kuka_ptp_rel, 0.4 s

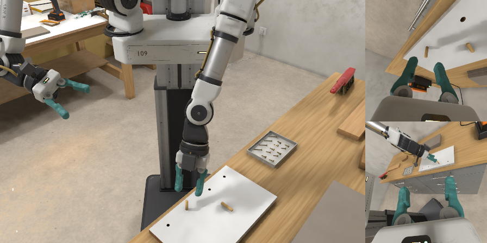R joints 48 42 6 113 -122 -76 -135, 398 -258 253, 31 87 -38, 85 -44 -31, 72. L joints -3 61 18 96 89 -12 -101, 530 19 83, 39 -13 -91, 32 95 0, 34. Torso joints 867. Camera 1029 -1 652, -80 1 -59, 1 100 -1

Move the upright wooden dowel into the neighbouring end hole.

L: PTP_REL {A1 -0.20, A2 0.97, A3 -0.15, A4 -0.96, A5 -0.25, A6 0.04, A7 0.11}
